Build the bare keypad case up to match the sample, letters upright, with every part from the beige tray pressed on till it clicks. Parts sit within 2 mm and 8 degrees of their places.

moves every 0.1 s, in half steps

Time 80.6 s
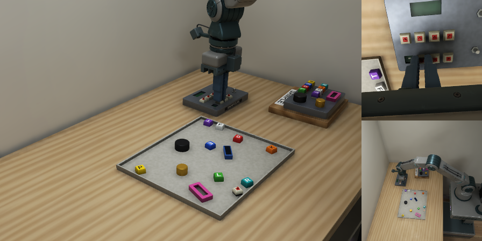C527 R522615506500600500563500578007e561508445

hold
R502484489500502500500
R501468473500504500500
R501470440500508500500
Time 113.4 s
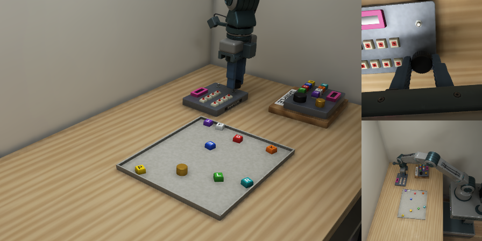C527 R533612524500600500563500578031e566512455

R500508500
R500510500
R500510500
R500512500
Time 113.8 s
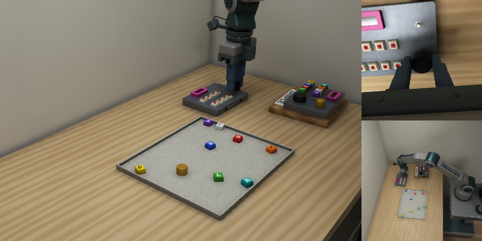C527 R533614524500600500563500578031e566513455

R500514500
R500514500
R500512500
R500520500
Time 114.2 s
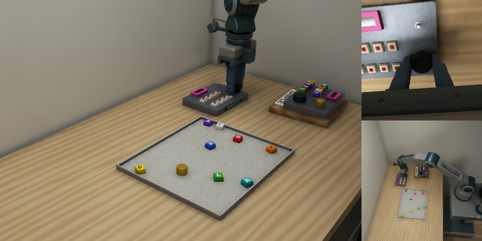C527 R533616524500600500563500578031e566514456

R500528500
hold
hold
R502518499
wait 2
R502506499
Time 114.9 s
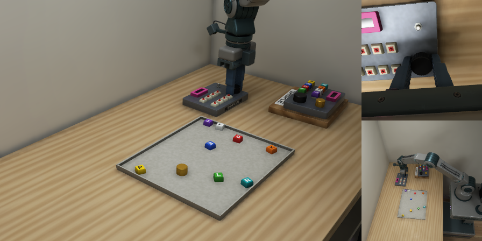C527 R533617524500600500563500577030e565514456

R502496499
R502494499
hold
hold
R502494499500500500510
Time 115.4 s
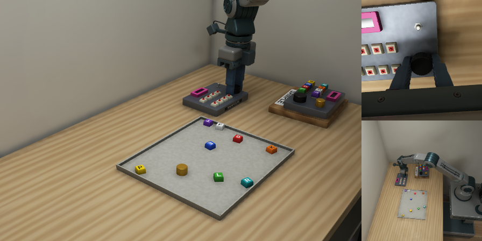C527 R533617524500600500563500577030e566514456

R502494499500500500508
hold
hold
hold
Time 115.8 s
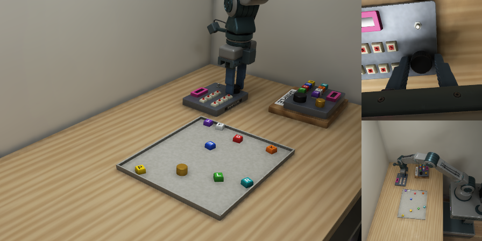C527 R533616524500600500563500577038e566513456

R499500498
hold
hold
hold
R498476497500498500500e498490489
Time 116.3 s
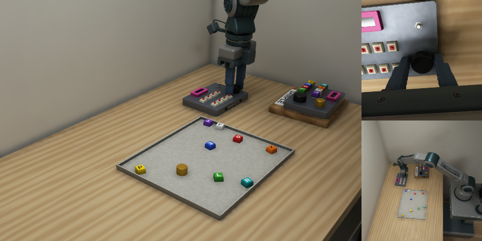C527 R533616523500600500563500578038e566514456

R494456487500498500494e500476478
R483456456e496462462
R470474422498498501500
R461488404500496500500
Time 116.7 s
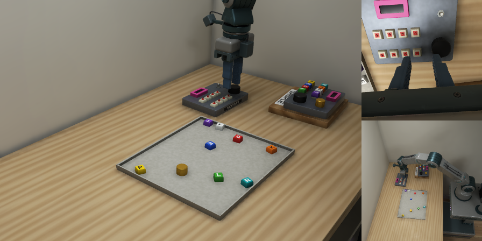C527 R529609512500600500562500579032e565506448

R461496401
R463500400499496498500
R463500400
R461500401500498500500
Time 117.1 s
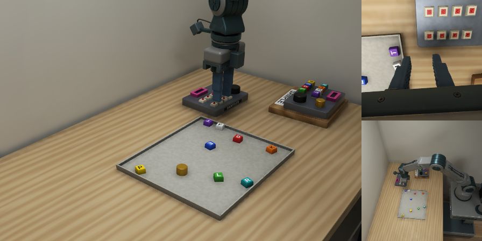C527 R521609491500600500560500580032e563499436

R461500401500498500500
R462500398500496500500
R462498398
R460500399500496500500e491488442
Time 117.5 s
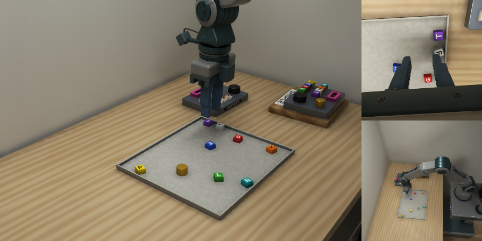C527 R513608470500600501558500581032e561495424

R460500399e489490443
R460500399497496499500e491492446
R461498401
R463500403500496500500
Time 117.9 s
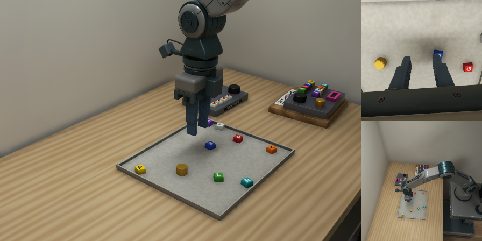C527 R505608449500600500557500582032e559493412

R464500404
R469504415500498500500
R474510431
R482518454500498500500
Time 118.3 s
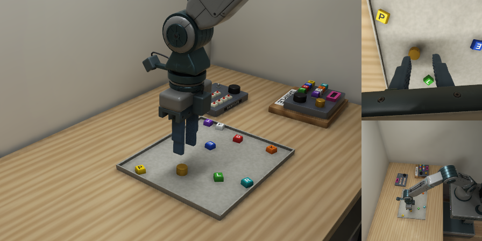C527 R499610433500600500555500583032e558493403

R490520473
R498514489
hold
R500502500
R500500500
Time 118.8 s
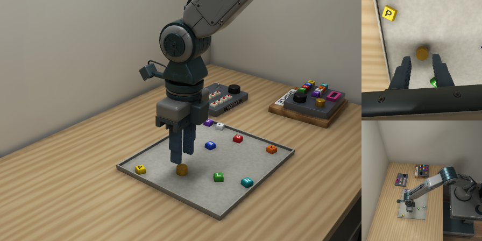C527 R499612430500600500555500584032e556494402

R500502500
R501514502
R501530502
R501536502
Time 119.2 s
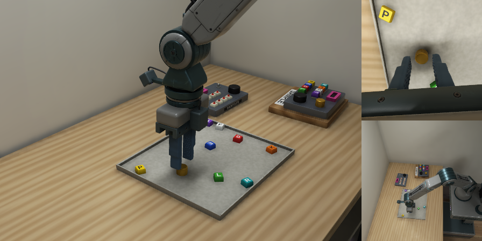C527 R499616431500600500555500584032e555496403

R500532500
R502522499
R500512500
R500504500
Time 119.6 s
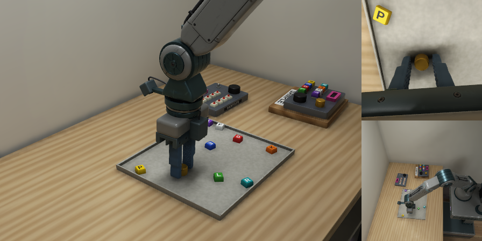C527 R499620431500600500555500584032e552498403

hold
R500500500500500500468
hold
hold
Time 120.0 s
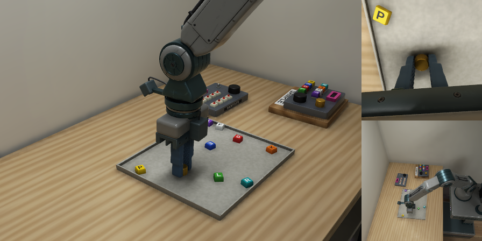C527 R499621431500600500555500584020e552498403

hold
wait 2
R501474504
R503448512
R511436543
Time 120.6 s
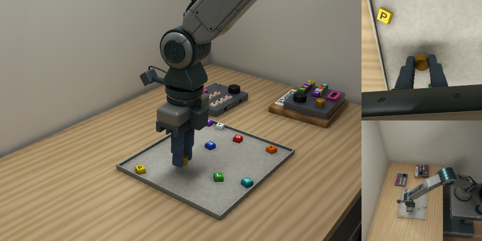C527 R499614432500600500555500584020e555496403

R520446575499502498500
R525468601497504499500
R526486610500504500500
R527498611500504500500e497512550
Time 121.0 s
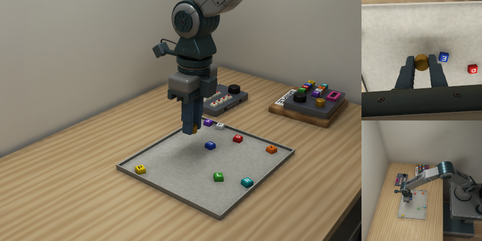C527 R504608453500600500557500582020e559494412

R527500611
R529502610500502500500
R530500612501504502500
R527500611
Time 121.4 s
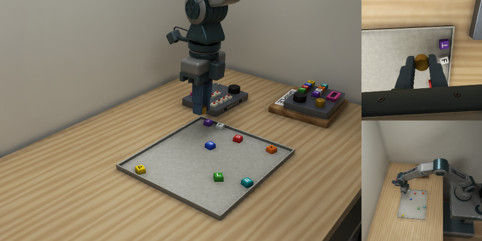C527 R510608476500600500559501581020e559497424

R527500611500504500500
R529500610502504499500
R529500610
R528500608501502502500
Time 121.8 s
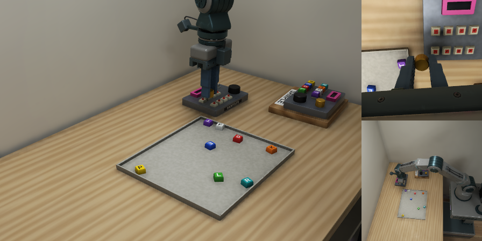C527 R515608499500600500560500580020e559504437

R527502611500504500500
R527500611500504500500
R527500607500504500500
R525502593
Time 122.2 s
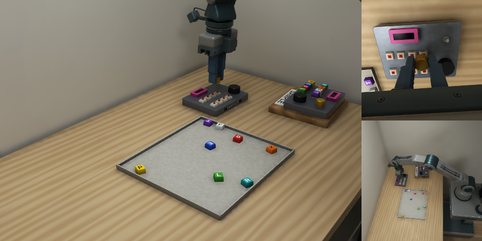C527 R521608522500600499562500578020e561514452

R521508580501502502500
R512516552
R506522527
R501516509
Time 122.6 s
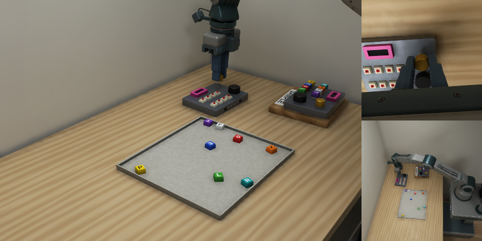C527 R523611532500600500563500578020e563522460

R498506501
hold
R502500499
hold
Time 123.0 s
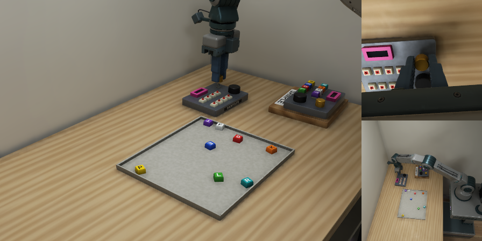C527 R523612532500600500563500578020e563522460

R502506499
R501512497
R499514498
R500512500
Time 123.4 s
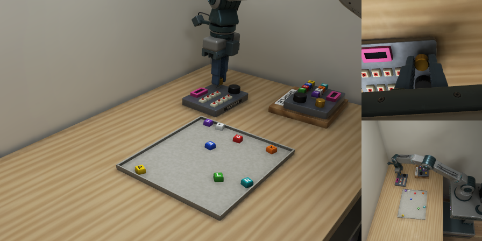C527 R523614531500600500563500578020e563523460

R500512500e492510498
R502514499
R502514499
R500514500
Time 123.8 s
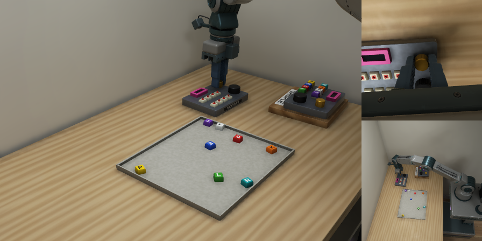C527 R523616531499600500563500578020e562524460

R500522500
R500528500
R502528499
R502524499499500498500
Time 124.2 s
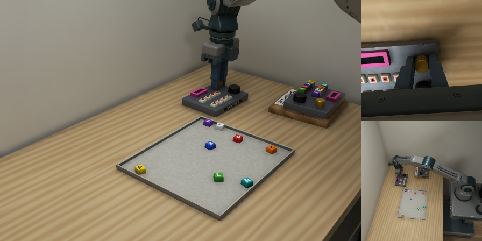C527 R523617532500600501563500578021e561525460

hold
hold
R502506499
R502496499
R502494499
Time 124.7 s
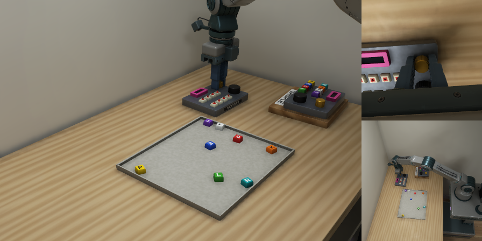C527 R523617531500600500563500577020e561525460

hold
hold
R502494499498500501510
R502494499498500501507
hold
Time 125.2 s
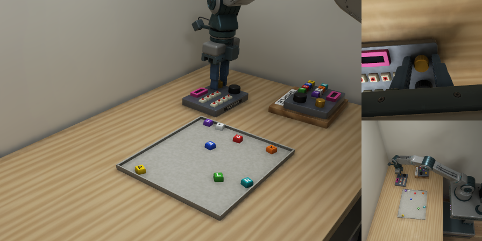C527 R523616531500600500564500577027e562525460

R500500500
R497502499
hold
hold
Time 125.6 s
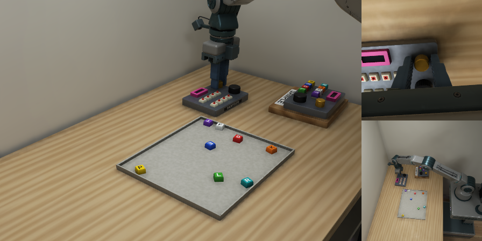C527 R523616531500600500563501577027e562525461

hold
hold
R501476494500498500500
R501454483500494500500
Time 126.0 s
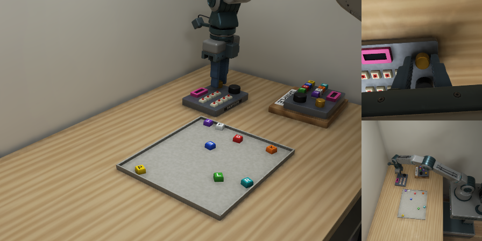C527 R523613531500600500563501578027e562524460

R497454447502486499500
R491474410500480500500
R490490390500478500500
R492496388500478500500
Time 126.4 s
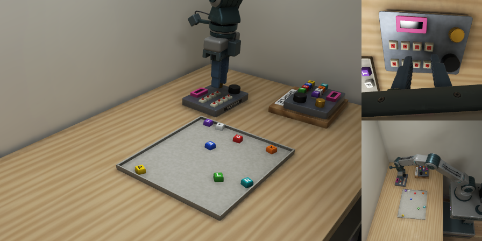C527 R522609512499600500551500586027e563510449

R494500389499476498500
R493500387499476498500
R492498386500476500500
R490498387500478500500
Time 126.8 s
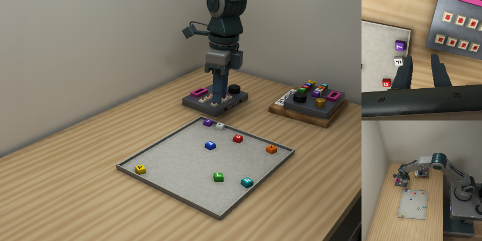C527 R520609489499600500536500593027e564498436

R492498388499478498500
R492500388499476498500
R493500387500476500500e507470441
R492500386500476500500
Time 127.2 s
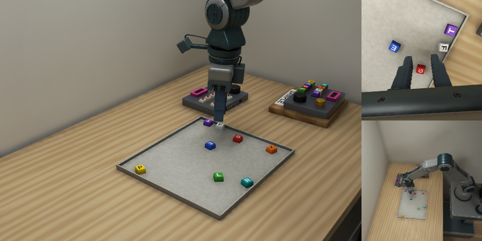C527 R519609465500600500519500598027e566491424

R490500387499478498500
R492500388499478498500
R492500388500476500500
R491498391500476500500
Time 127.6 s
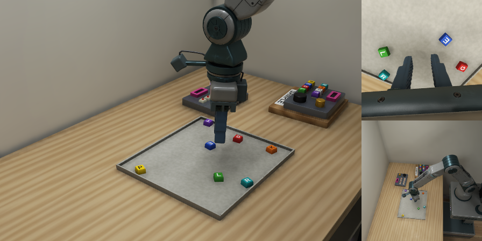C527 R517609442500600501502499600027e569486413

R494502403500480500500
R495508420498484501500
R497516445497488499500
R496522469499492498500
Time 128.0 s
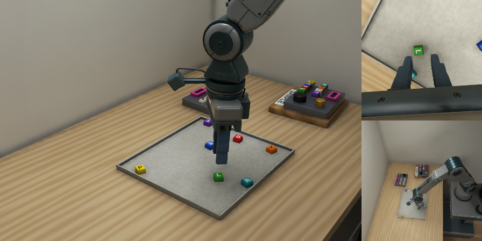C527 R516611427500600500491500600027e569485407

hold
R501506497500498500500
hold
hold
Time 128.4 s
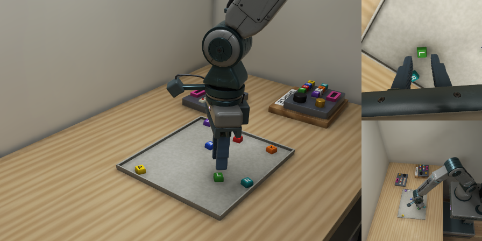C527 R516612426500600500490500599027e568486406

hold
hold
R498516501
R496534501
R496540501
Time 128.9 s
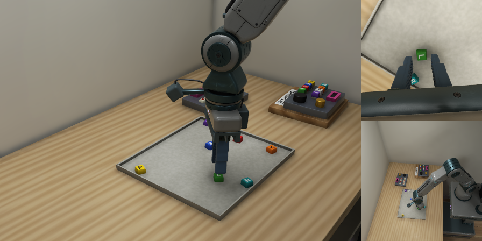C527 R516616426500600500490500600027e565487407

R497534499
R500522500
R500514500
R500506500
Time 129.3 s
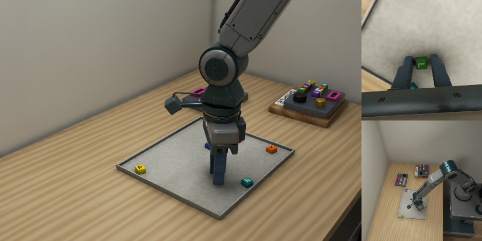C527 R516621426500600500490500600027e562490408

hold
hold
R502500499500502500494
hold
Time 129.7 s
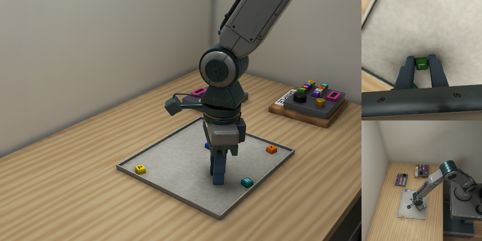C527 R516621426500600500491500600021e562490408

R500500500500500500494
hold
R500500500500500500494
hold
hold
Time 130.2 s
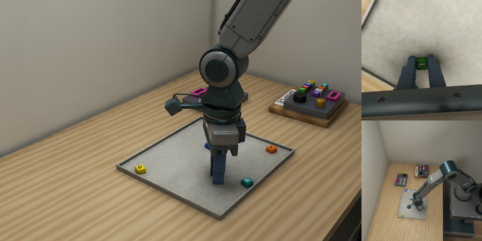C527 R516621426500600500491500600017e562490408

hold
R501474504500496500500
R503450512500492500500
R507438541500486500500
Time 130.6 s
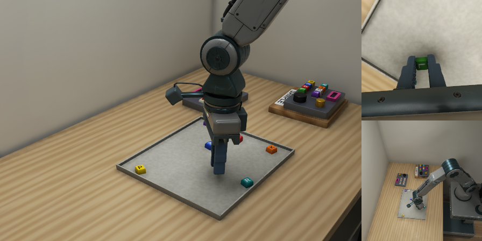C527 R516615428500600500487500599017e565488408

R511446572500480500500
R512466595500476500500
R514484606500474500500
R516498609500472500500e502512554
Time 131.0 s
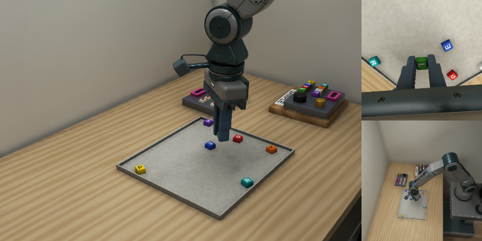C527 R519608447500600500470500595017e571486416

R517500611500474500500
R516500609500474500500
R516500609500474500500
R516500609501474502500
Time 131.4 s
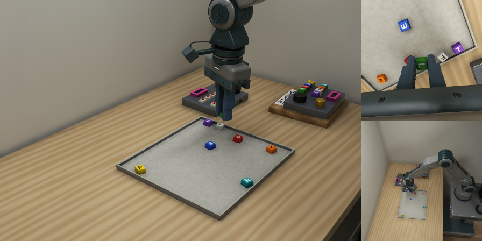C527 R522608470501600500452501588017e571490429

R518500608501474502500
R518500608501474502500
R516502609500474500500
R516502609500474500500
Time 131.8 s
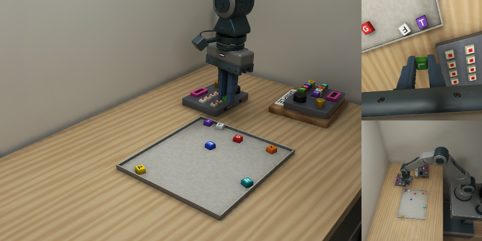C527 R525609493500600499436501577017e573495442

R516500604501476502500
R515502593501478502500
R513506578502482499500
R507516551500488500500
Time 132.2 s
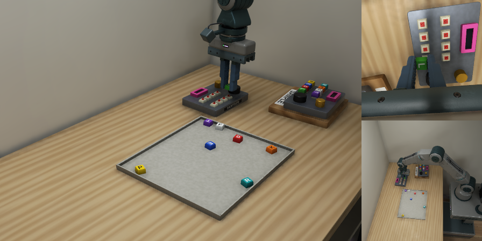C527 R528609511501600500425501566017e575503454

R502522525501492502500
R502516506
R501506502
hold
hold
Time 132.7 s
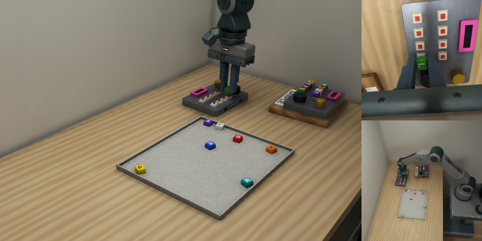C527 R528612513500600500424500565017e575506457

R502506499498500497490
R501512497496500493500
R499514498
R500510500
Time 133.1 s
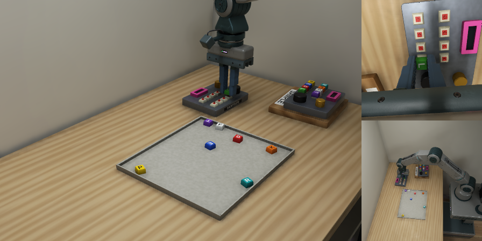C527 R528614513503600498424503565017e574508458

R502508499e493506500
R500510500e492506498
R499510498
R500512500
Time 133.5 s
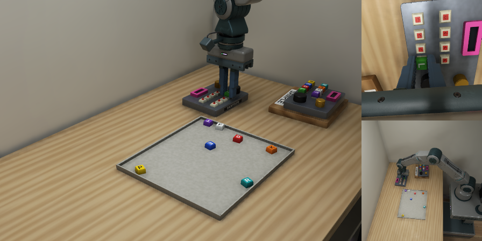C527 R528615513503600498424503565017e573509457

R500518500
R500520500497500499500
hold
R500518500
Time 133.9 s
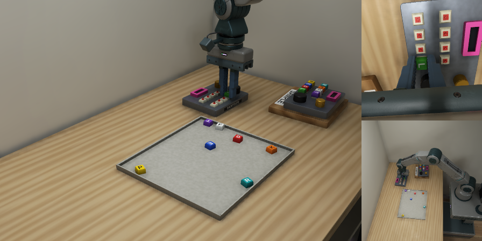C527 R528615513503600498424504564017e572509458

R500508500
R500500500
R500496500
hold
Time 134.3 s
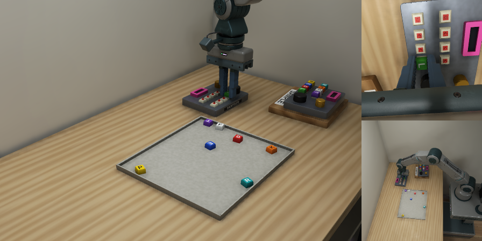C527 R528615513503600497424504565017e573509458

hold
R500496500500500500510
R500496500500500500507
hold
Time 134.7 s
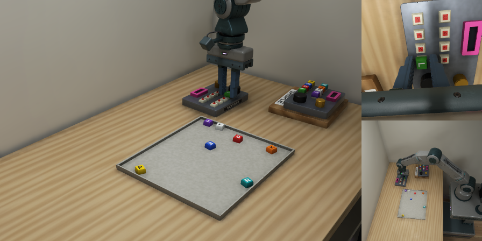C527 R528615513503600498424504565024e573509457

hold
hold
hold
R503480493502500503500
R505462482506502506503
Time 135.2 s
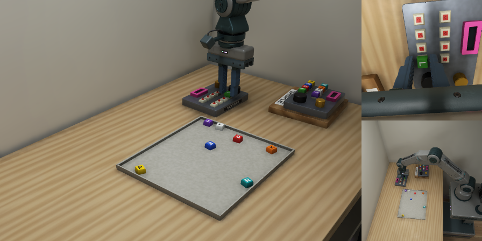C527 R528612512502600499424502565024e573508457

R514462452505504504500
R523480423501506502500
R528494408500508500500
R529496402500510500500
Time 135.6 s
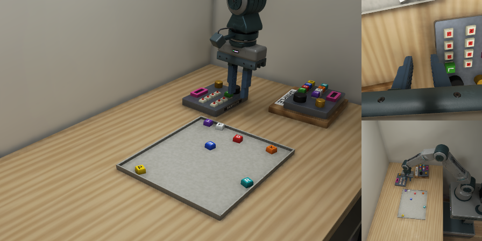C527 R533609496500600501427500568027e578496447

R531498401499510498500
R531500401499508498500
R532500403500508500500
R529500402500508500500
